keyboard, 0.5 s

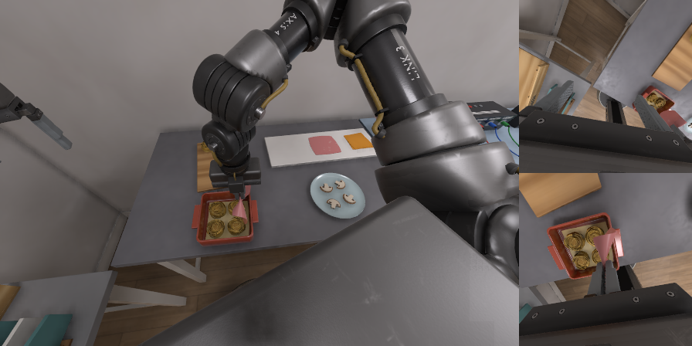R -54 406 248, 0 100 0, 100 0 9, 4. L -470 249 253, 0 100 0, 90 0 44, 110. Base. Head -26 52. Camera 571, 0 78 62, 100 0 0

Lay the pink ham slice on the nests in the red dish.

R> a3 f23
